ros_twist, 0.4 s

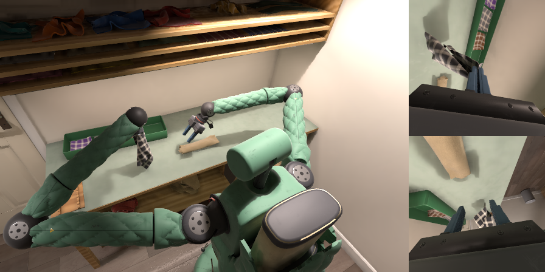R 624 45 149, 0 64 -77, -100 1 0, 56. L 618 324 335, 68 -1 -73, 73 -1 68, 2. Base. Camera -263 420 1045, 64 -36 -68, -45 -89 4

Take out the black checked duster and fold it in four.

right_twist: {linear: {x: 0.000, y: 0.000, z: 0.000}, angular: {x: 0.00, y: 0.00, z: 0.00}}
right_gripper: {position: 0.056}
left_twist: {linear: {x: 0.000, y: 0.000, z: 0.000}, angular: {x: 0.00, y: 0.00, z: 0.00}}
left_gripper: {position: 0.000}
cmd_vel: {linear: {x: 0.000, y: 0.000}, angular: {z: 0.000}}
